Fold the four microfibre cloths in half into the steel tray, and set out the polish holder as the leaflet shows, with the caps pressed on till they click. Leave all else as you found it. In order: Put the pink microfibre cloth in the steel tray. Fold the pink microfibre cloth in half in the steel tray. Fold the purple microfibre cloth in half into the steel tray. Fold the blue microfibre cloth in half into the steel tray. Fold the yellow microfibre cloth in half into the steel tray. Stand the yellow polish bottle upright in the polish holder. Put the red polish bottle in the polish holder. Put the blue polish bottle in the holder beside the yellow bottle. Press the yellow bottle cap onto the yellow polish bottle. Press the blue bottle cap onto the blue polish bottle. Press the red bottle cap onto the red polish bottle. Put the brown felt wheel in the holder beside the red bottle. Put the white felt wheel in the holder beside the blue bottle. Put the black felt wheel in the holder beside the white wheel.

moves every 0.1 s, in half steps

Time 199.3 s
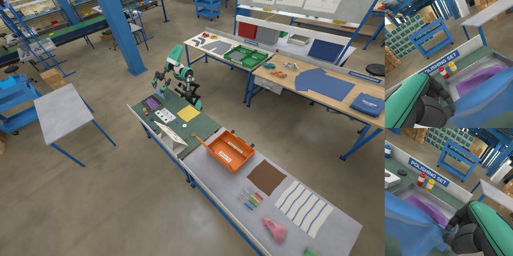C550 R317867766496596473430478432000t516546622i516562624m506545562r490543556l478542551e322883858 L350865730472596499574522563000t516456622i516442624m507455562r490457556l478458551e444879725

hold
hold
hold
hold
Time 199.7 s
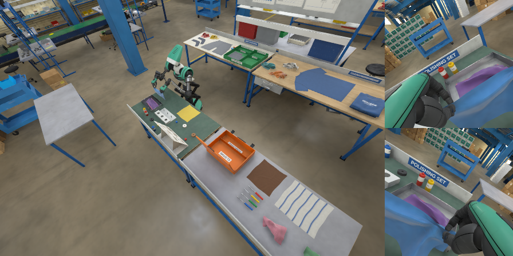C550 R317867766496596473430478432000t516546622i516562624m506545562r490543556l478542551e322883858 L350865730472596499574522563000t516456622i516442624m507455562r490457556l478458551e444879725

hold
hold
hold
hold
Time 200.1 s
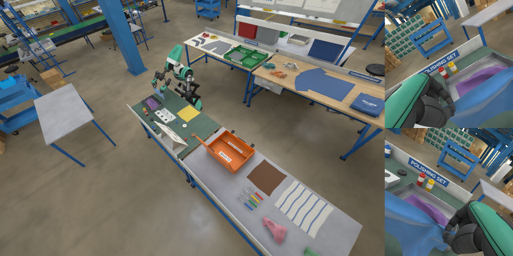C550 R317867766496596473430478432000t516546622i516562624m506545562r490543556l478542551e322883858 L350865730472596499574522563000t516456622i516442624m507455562r490457556l478458551e444879725

hold
R496500499 L496500499
R490500496 L488500495
R480500493501500499500 L480500490501500499500
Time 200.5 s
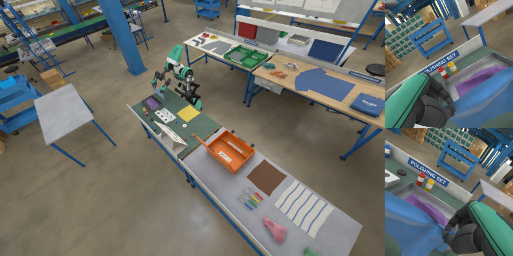C550 R316867766496596473430478432000t516546622i516562624m506545562r490543556l478542551e321883858 L349865730472596499574522563000t516456622i516442624m507455562r490457556l478458551e443879725

R472500489503500497500 L474500487503500497500
R469500486 L471502485
R469502486501502499500 L469504483501502499500
R471504485503502497500 L469506483503502497500
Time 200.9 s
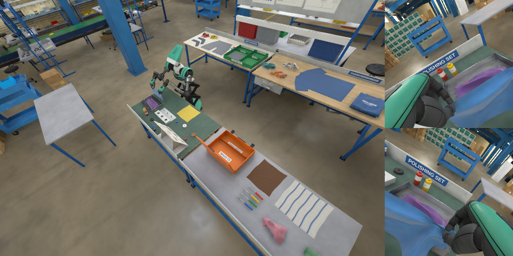C550 R309867763498597475430481432000t516546622i516562624m506545562r490543556l478542551e320882856 L342866727474597501575520563000t516456622i516442624m507455562r490457556l478458551e438878725

R471504485 L472506483
R472504483501500499500 L473506482501500499500
R475504483501500499500 L473506482501500499500
R476506482503500497500 L475508480503500497500
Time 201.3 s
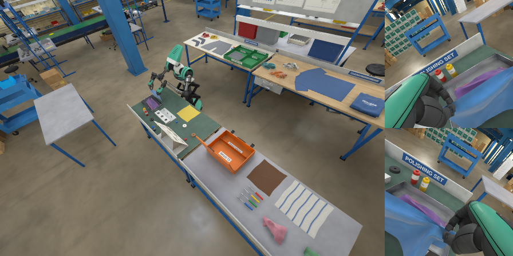C550 R304869760500597477429483432000t516546622i516562624m506545562r490543556l478542551e320880853 L336867723476597503576517563000t516456622i516442624m507455562r490457556l478458551e434877725

R476508482 L478510480503500497500
R476510482501502499500 L478512480503500497500
R478514480503502497500 L478514480
R478516480503500497500 L479518481503500497500
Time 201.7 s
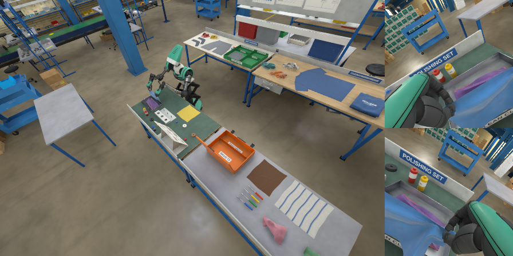C550 R298871756502598479428486432000t516546622i516562624m506545562r490543556l478542551e319879850 L331870719479598505576514563000t516456622i516442624m507455562r490457556l478458551e430876725

R479518481503500497500 L479520481503500497500
R479520481503500497500 L479520481503500497500
R479520481 L479518481
R479520481501500499500 L479518481501500499500
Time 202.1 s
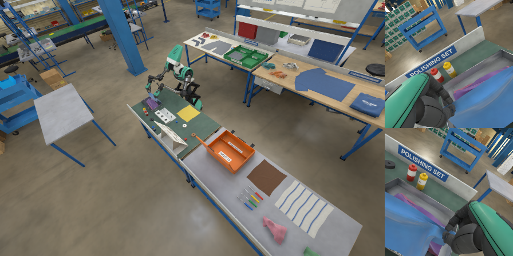C550 R294875751504598481428489431000t516546622i516562624m506545562r490543556l478542551e319878848 L327874715481598507577511563000t516456622i516442624m507455562r490457556l478458551e428875726

R479518481501500499500 L479520481
R479518481501500499500 L480520480501500499500
R479520481501500499500 L480518480503500497500
R479520481501500499500 L481518483
